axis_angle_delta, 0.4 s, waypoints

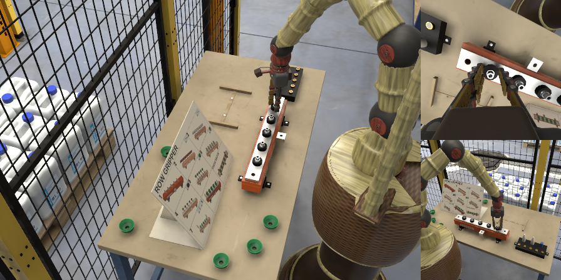R 494 -154 936, 0 0 -100, -71 71 0, 33. Base. Camera -142 1054 2136, 44 -54 -72, -79 -61 -2

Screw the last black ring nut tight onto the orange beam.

position: 0.0 0.1 -0.3; rotation: 0.00 -0.02 -1.00 44.4; gripper: 2.2
base: 0.0 0.0 0.0
